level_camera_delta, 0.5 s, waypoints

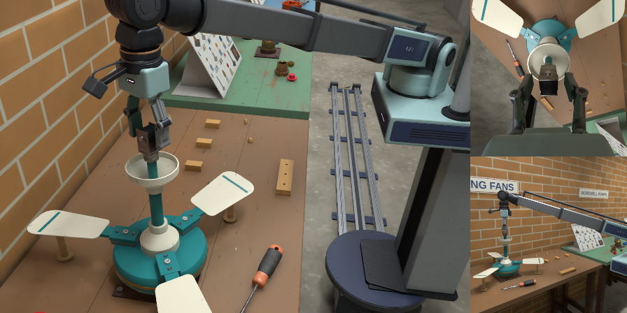R -144 381 659, 0 100 0, -80 0 60, 55. Base. Camera 1601, 1 54 84, 100 -2 0

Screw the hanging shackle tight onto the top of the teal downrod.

R500500500500437500500 B500500500
